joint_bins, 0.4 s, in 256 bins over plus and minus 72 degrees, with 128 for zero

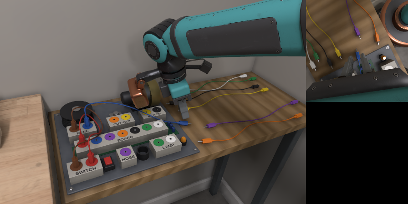R joints -28 1 111 -17 78 -56, 575 200 48, -1 -32 -95, -100 3 0, 24. Camera 52 408 461, 80 -18 -57, -18 -98 5

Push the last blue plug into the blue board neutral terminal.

128 130 131 128 124 130 54
